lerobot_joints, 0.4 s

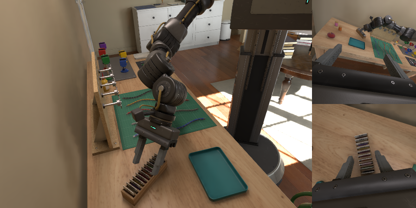R joints 54 26 -43 61 -44 -56 -91, 758 -337 63, 57 -18 -80, -30 -95 0, 56. L joints 27 46 -16 120 -54 3 -103, 517 177 261, 42 -87 -27, -86 -47 20, 110. Torso joints 766. Camera 1072 -166 498, -77 -31 -56, -33 94 -7
{"right_j1.pos": 53.6, "right_j2.pos": 25.6, "right_j3.pos": -42.6, "right_j4.pos": 60.5, "right_j5.pos": -43.6, "right_j6.pos": -56.4, "right_j7.pos": -91.2, "right_grip.pos": 51, "left_j1.pos": 27.5, "left_j2.pos": 46.2, "left_j3.pos": -15.6, "left_j4.pos": 120.0, "left_j5.pos": -54.4, "left_j6.pos": 2.7, "left_j7.pos": -103.3, "left_grip.pos": 100, "t1.pos": 766.5}

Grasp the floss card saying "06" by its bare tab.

{"right_j1.pos": 53.6, "right_j2.pos": 25.4, "right_j3.pos": -43.6, "right_j4.pos": 59.2, "right_j5.pos": -41.9, "right_j6.pos": -55.3, "right_j7.pos": -92.1, "right_grip.pos": 48, "left_j1.pos": 27.5, "left_j2.pos": 46.2, "left_j3.pos": -15.6, "left_j4.pos": 119.9, "left_j5.pos": -54.4, "left_j6.pos": 2.7, "left_j7.pos": -103.3, "left_grip.pos": 100, "t1.pos": 766.5}
